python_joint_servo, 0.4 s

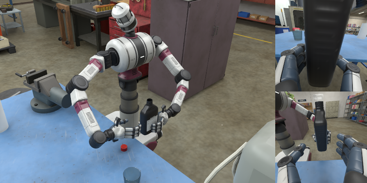R joints 92 65 49 64 10 -91 -37, 480 -372 1043, 0 99 -13, 100 0 1, 87, tips 0 -53 145, 23 52 146, 0 52 147, -23 51 147. L joints 55 9 91 72 -3 -27 -33, 480 -233 973, 0 -100 0, -100 0 0, 50, tips 0 34 145, 23 -34 146, 0 -34 146, -23 -34 146. Torso joints 281. Camera 1288 -1098 1902, -63 59 -51, 68 73 1
right.servo_j([1.606, 1.130, 0.850, 1.124, 0.177, -1.595, -0.639])
right.gripper.move(0.087)
right.move_thumb(0.000, -0.053, 0.145)
right.move_index(0.023, 0.052, 0.146)
right.move_middle(0.000, 0.052, 0.147)
right.move_ring(-0.023, 0.051, 0.147)
left.servo_j([0.968, 0.166, 1.594, 1.258, -0.050, -0.478, -0.568])
left.gripper.move(0.050)
left.move_thumb(0.000, 0.034, 0.145)
left.move_index(0.023, -0.034, 0.146)
left.move_middle(0.000, -0.034, 0.146)
left.move_ring(-0.023, -0.034, 0.146)
torso.move(0.281)

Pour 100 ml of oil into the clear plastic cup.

right.servo_j([1.541, 1.105, 0.878, 1.167, 0.287, -1.605, -0.670])
right.gripper.move(0.088)
right.move_thumb(0.000, -0.054, 0.146)
right.move_middle(0.000, 0.052, 0.146)
right.move_ring(-0.023, 0.052, 0.147)
left.servo_j([0.969, 0.167, 1.595, 1.261, -0.049, -0.478, -0.568])
left.gripper.move(0.035)
left.move_thumb(0.000, 0.000, 0.132)
left.move_index(0.023, -0.013, 0.142)
left.move_middle(0.000, -0.013, 0.142)
left.move_ring(-0.023, -0.013, 0.142)
